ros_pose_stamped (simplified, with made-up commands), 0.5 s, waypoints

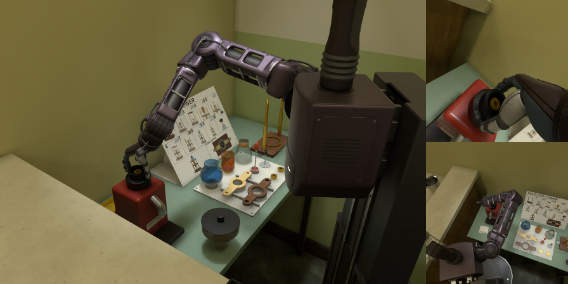R 529 -210 249, -1 0 -100, 87 -49 -1, 64, tips 13 1 105, 20 77 106, 5 78 105, -8 34 54, -18 33 49. Base. Camera 245 653 860, 6 -86 -50, -100 -6 0
pose: {position: {x: 0.5293, y: -0.2101, z: 0.2488}, orientation: {x: -0.863, y: -0.505, z: 0.005, w: 0.005}}
gripper: {position: 0.0644}
thumb: {thumb_x: 0.0127, thumb_y: 0.0007, thumb_z: 0.1046}
index: {index_x: 0.0197, index_y: 0.0774, index_z: 0.1055}
middle: {middle_x: 0.0055, middle_y: 0.0780, middle_z: 0.1054}
ring: {ring_x: -0.0083, ring_y: 0.0342, ring_z: 0.0540}
little: {little_x: -0.0182, little_y: 0.0332, little_z: 0.0492}
base: {forward: 0.0000, left: 0.0000, turn_left: 0.000}

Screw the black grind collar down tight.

pose: {position: {x: 0.5292, y: -0.2117, z: 0.2496}, orientation: {x: -0.551, y: -0.834, z: -0.001, w: 0.002}}
gripper: {position: 0.0645}
thumb: {thumb_x: 0.0123, thumb_y: 0.0007, thumb_z: 0.1046}
index: {index_x: 0.0196, index_y: 0.0777, index_z: 0.1055}
middle: {middle_x: 0.0055, middle_y: 0.0782, middle_z: 0.1054}
ring: {ring_x: -0.0083, ring_y: 0.0342, ring_z: 0.0552}
little: {little_x: -0.0180, little_y: 0.0332, little_z: 0.0493}
